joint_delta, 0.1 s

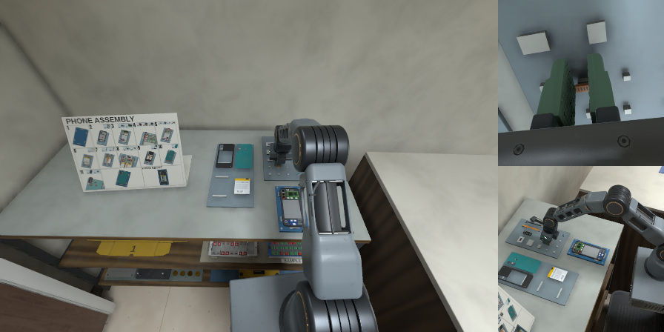R joints 4 49 80 -1 39 3, 642 -43 35, 21 -2 -98, -12 -99 0, 15. Torso joints 513. Base. Head -6 47. Camera 20 158 691, 68 -7 -73, -11 -99 0

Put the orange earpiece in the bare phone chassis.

R507450554510486487498
